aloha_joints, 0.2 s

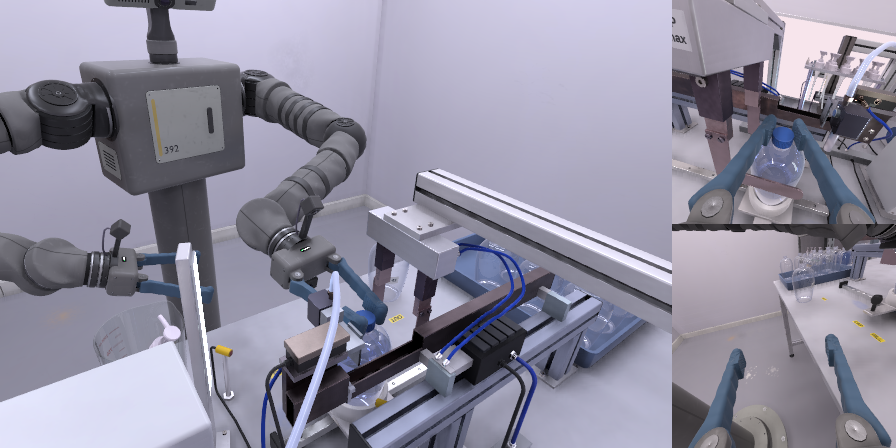R joints 57 84 -96 134 -12 16 -122, 361 -147 87, 33 89 -31, 94 -35 0, 124. L joints 83 1 -100 77 28 -87 -55, 749 -106 194, 98 -5 -17, -5 -100 0, 25. Camera 1012 -470 564, -60 66 -45, 72 69 5
[1.454, 0.016, -1.753, 1.350, 0.490, -1.519, -0.960, 0.20, 0.999, 1.472, -1.675, 2.341, -0.202, 0.272, -2.131, 1.00]

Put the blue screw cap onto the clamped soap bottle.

[1.523, 0.162, -1.840, 1.470, 0.320, -1.153, -1.022, 0.01, 1.000, 1.471, -1.675, 2.340, -0.203, 0.272, -2.130, 1.00]
